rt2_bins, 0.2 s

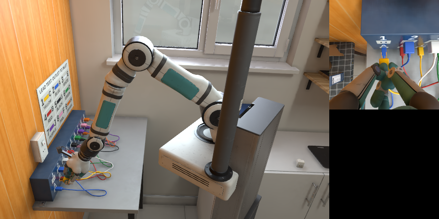R 546 362 102, 44 35 -83, -18 -87 -46, 17, tips 0 24 108, -23 9 81, 13 12 145, 4 -7 129, -16 -7 145. Base. Camera -285 824 944, 51 -71 -48, -80 -60 5

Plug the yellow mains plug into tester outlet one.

0 133 132 128 134 124 124 231 128 128 128 128 128 128 128 128 128 128 128 128 128 128 128 128 128 128
